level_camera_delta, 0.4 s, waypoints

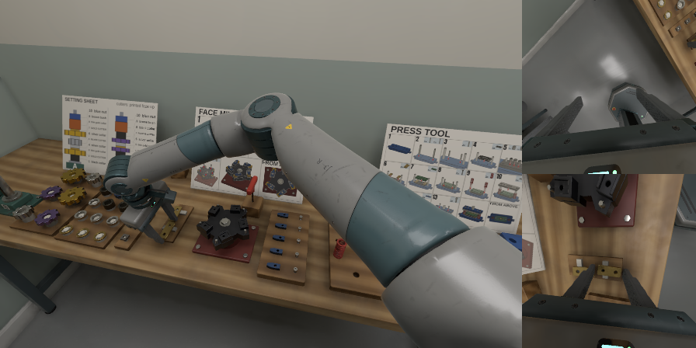R -284 571 477, 4 97 25, -33 25 -91, 66. L -500 297 64, 0 100 0, 68 0 74, 128. Base. Camera 1422, 0 61 79, 100 0 0

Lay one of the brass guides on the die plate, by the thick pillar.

R500500499500500500451 L500500500500500500500 B500500500
